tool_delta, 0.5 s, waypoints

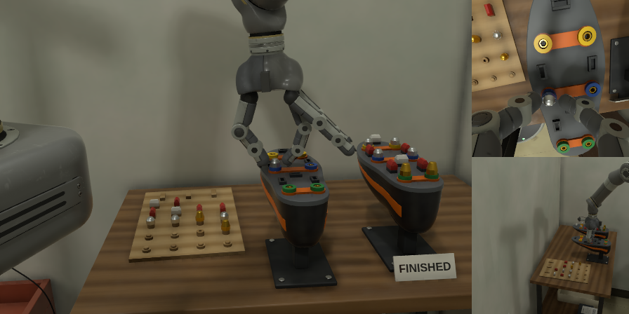R 61 245 792, 7 100 -1, 99 -7 -16, 21, tips 0 -23 176, 30 122 159, 0 21 178, -30 124 157. Base. Camera 427, -1 30 95, 100 3 0

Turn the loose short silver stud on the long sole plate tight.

R498500506502500498479t500506500i500503498m500494500r500500500 B500500500
